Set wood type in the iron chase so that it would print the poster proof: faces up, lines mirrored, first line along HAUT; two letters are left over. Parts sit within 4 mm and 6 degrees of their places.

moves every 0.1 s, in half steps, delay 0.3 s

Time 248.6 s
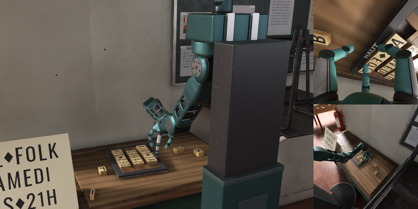C517 R504676654488599509406491466069t500458652i537521652m463521652e520619582

R565498557514522512500
R546498541512516507500
R528500523506510505500
R512498510
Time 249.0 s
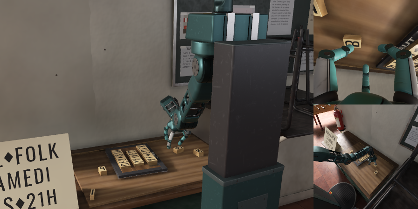C517 R521676671481595524402484484069t500458652i537521652m463521652e529616589

hold
hold
hold
hold
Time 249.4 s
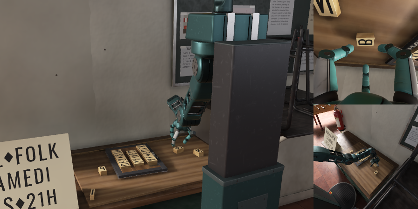C517 R526676675479593529402481490069t500458652i537521652m463521652e533614592

R500512500501500498500
R500524500
R500530500
R499528502
R500522500
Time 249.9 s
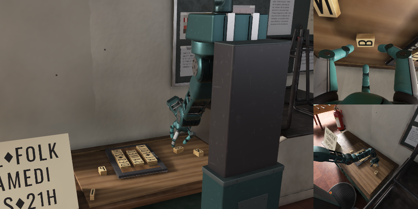C517 R526677675480593529402482490069t500458652i537521652m463521652e533614592

R500516500t500503500i498499500m502499500
R502508501503500500500t500508500i493496500m507496500
R500502500t500512500i490494500m510494500
Rt500504500i497498500m503498500
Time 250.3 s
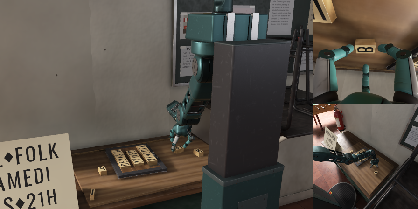C517 R526683675480594529402482490069t500458652i537521652m463521652e532613593

Rt500503499i497498499m504498499
Ri497498499
Rt500505499i494497499m504498499
hold
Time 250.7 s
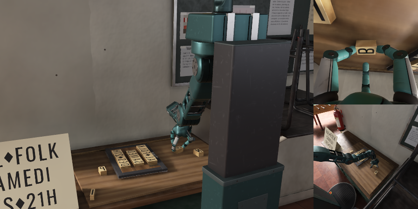C517 R526683676480593530402482489054t500465653i532518652m470517652e532613593

hold
hold
R500498500
R500484500
R500468500
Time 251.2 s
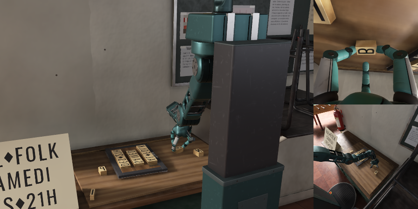C517 R526684676480593530402483489051t500466652i531518652m473515651e532613593

R498454499499504502500
R494450495499512504500
R485462493499528507500
R481482489498546512500
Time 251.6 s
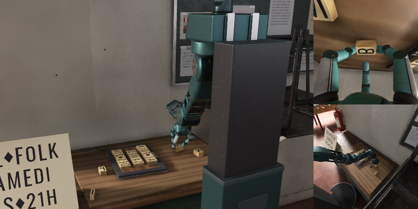C517 R526681676480593530402483489051t500466652i531518652m474515651e532614592

R475492487498566514500
R469496482499580517500
R467496480502586520500
R466496482503588521500
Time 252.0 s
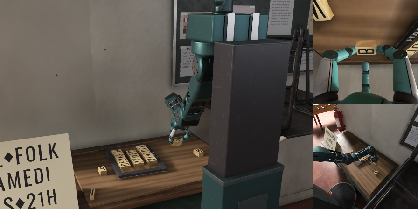C517 R524672674482592534403477510051t500466652i531518652m474515651e531614592

R466498482504588524500
R465498479502588525500
R467500477502588525500
R468500473501588524500
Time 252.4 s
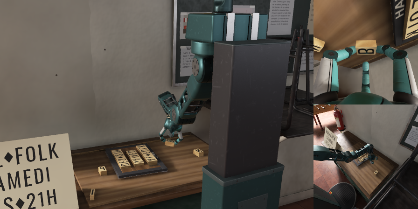C517 R517671670493590543432464564051t500466652i531518652m474515651e527611593

R468500463498588524500
R471498457495588522500
R474500447490588518500
R476500438487588515500
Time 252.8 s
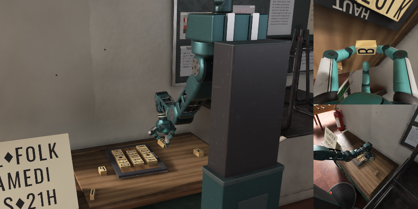C517 R510671665507589545492456589051t500466652i531518652m474515651e525612592

R476502428484590513500
R477504421480588509500
R480504418476588504500
R481504417474588499500
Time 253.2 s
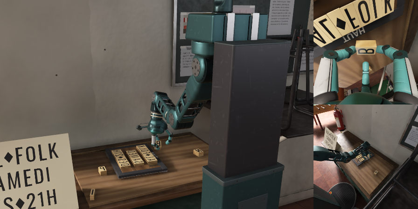C517 R504671653520593530555464575051t500466652i531518652m474515651e524616587

R483502418476584498500
R485502425478578495500
R487504440482562493500
R491506458487544494500
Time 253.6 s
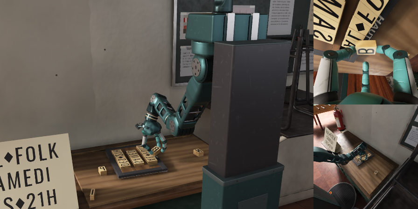C517 R500672635527596498592475530051t500466652i531518652m474515651e525621580

R495508478493526496500
R498510490
hold
R500502500500500500500
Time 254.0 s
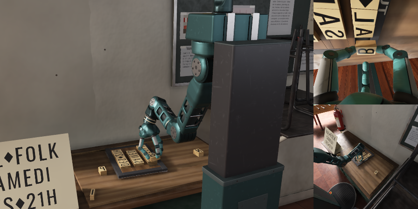C517 R497673621524593473595472488051t500466652i531518652m474515651e526625575

hold
hold
hold
R499502504497502500500
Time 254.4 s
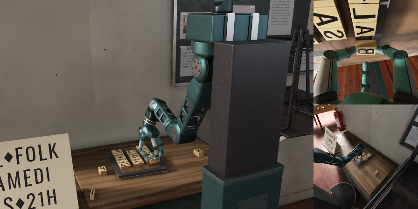C517 R496674619523593471594471484051t500466652i531518652m474515651e526625574

R496506507
R498510506500502500500
R497512503
R497510503
R499510504
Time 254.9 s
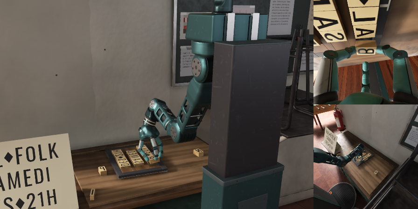C517 R496675620523592469594471483051t500466652i531518652m474515651e526625575

R500510503
R499510502
hold
R498502499
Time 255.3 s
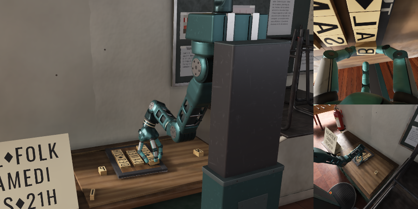C517 R496677621523592469594471483051t500466652i531518652m474515651e525624575

R500502500498500506500
R500504500495500512500
R503504503496500515500
R506506502494500516500
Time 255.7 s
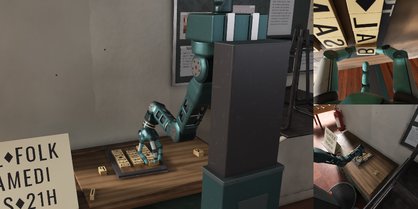C517 R495679621522593469594472483051t500466652i531518652m474515651e525624575

R504508501
R502508501
R500506500t500503499i494498498
Rt500502500i496499499
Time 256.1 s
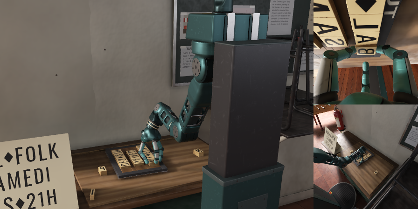C517 R496680621512593466597481484051t500466652i531518652m474515651e528624576

Rt500501500i499500500
Rt500499500i501500500m499500500
Rt500499500i501501500m499501500
Rt500498500i502501500m498501500
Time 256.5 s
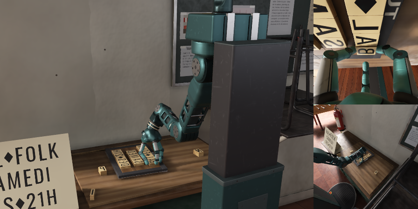C517 R496681621512593466597481484051t500466653i531518652m474515651e528624576

Rt500497500i502501500m497502500
Ri502501500
Rt500497500i502501500
Rt500497500i502501500
hold
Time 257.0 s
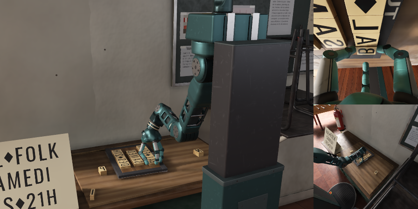C517 R496681621512593466597481484054t500465652i533519652m472516651e528625576

Rt500497500i502501500
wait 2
R500488500
R498476499499498502500t500499501
R491472492501492506500i499500500m498501501
R481476482503482513500t500502500i497498500m500500501
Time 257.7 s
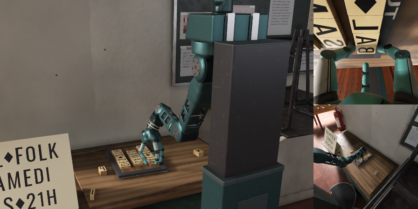C517 R496681621512593466597481484059t500462652i535520652m470517651e528625576

R462484461506462524500t500501500i498499500m499501501
R442492444510444532500t500498499i501500500m496502500
R428494430515430538500t500496500i503502500m494504500
R422494422518420544500
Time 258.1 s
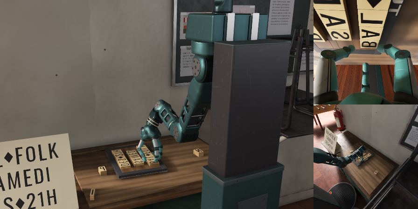C517 R494675619510594467599486490060t500461653i535520652m469518652e528625575

R417496418521416546500
R416498417523416545500m498501500
R414500415527416543500
R413500414532418543500
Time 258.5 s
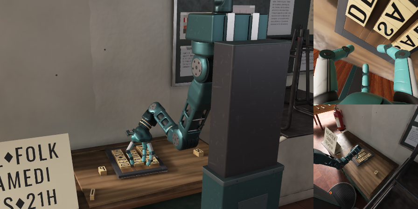C517 R479674605497598480591511540066t500458652i536521652m465520652e527629566

R416498414535418539500
R419498417538418539500
R419500419539420538500
R419500422540422536500
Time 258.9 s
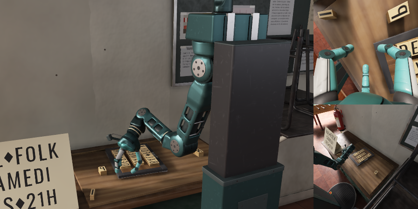C517 R463674589477597490551521584068t500458653i537521652m463521652e524632557

R425502430540430533500
R438506440535440529500
R458504457525458520500
R475502474515474513500
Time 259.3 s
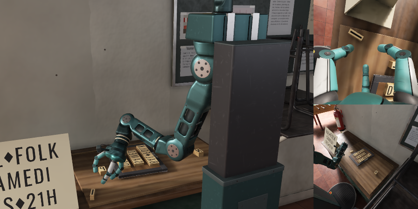C517 R442673569451587496482494598068t500458653i537521652m463521652e520632551

R489500488508488506500
R497500497502496501500
hold
hold
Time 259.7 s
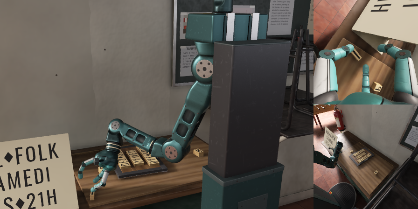C517 R432674559439579494454470583068t500458653i537521652m463521652e517632548

hold
hold
hold
R503500500
hold
